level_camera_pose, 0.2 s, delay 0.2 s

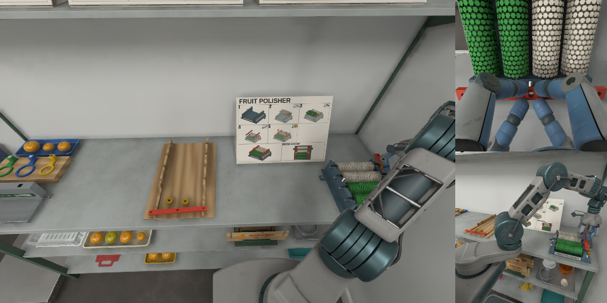R 639 605 456, 0 100 1, 69 -1 72, 17, tips 0 -19 155, 19 0 155, 0 17 155, -18 0 155. Base. Camera 719, 0 73 68, 100 0 0
R660651364500600501569499572017t500500500i500500500m500500500r500500500 B500500500

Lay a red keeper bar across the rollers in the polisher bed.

R659657364500600501569499572003t500520488i469500479m500469479r531500479
